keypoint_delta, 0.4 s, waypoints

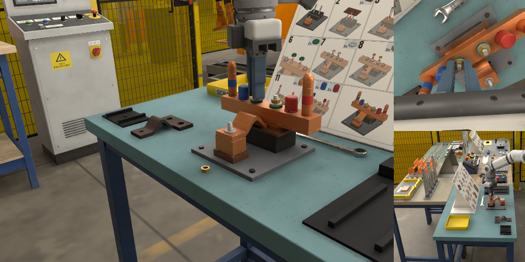R 93 170 613, 0 100 -1, 16 -1 -99, 14. Base. Camera 1120, -2 36 93, 100 6 0

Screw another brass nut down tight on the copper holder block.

R499499500498501515502501486 B500500500
